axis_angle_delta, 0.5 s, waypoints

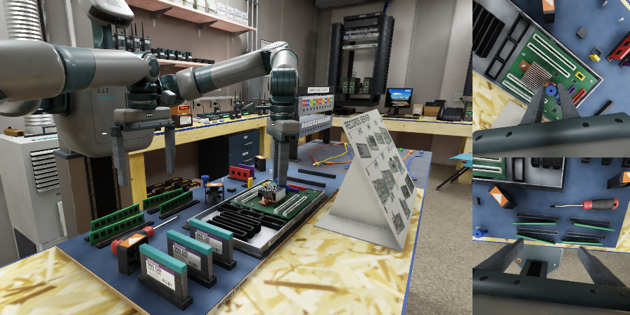R 390 -88 110, 0 0 -100, 0 -100 0, 128. L 619 178 78, 0 0 -100, -76 65 0, 30. Camera 993 -475 325, -61 75 -24, 78 63 0

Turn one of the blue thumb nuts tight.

right position: 0.0 0.0 0.0
left position: 0.0 0.0 0.0; rotation: 0.01 0.00 -1.00 71.6; gripper: 0.0
